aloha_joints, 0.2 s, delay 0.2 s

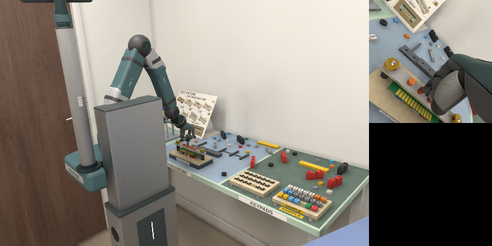R joints 88 24 136 -18 0, 89 -439 959, 0 -1 -100, 3 -100 1, 0, tips 21 44 80, 18 42 122, 6 44 74. Torso joints 711. Base. Camera -988 506 1518, 72 -62 -30, -66 -74 -6
[1.538, 0.426, 2.382, -0.320, 0.004, 0.00, 0.021, 0.044, 0.080, 0.018, 0.042, 0.122, 0.006, 0.044, 0.074, 0.711, 0.000, 0.000, 0.000]

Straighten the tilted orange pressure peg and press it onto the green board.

[1.552, 0.328, 2.397, -0.226, -0.006, 0.00, 0.021, 0.044, 0.080, 0.016, 0.053, 0.126, 0.006, 0.044, 0.075, 0.711, 0.000, 0.000, 0.001]
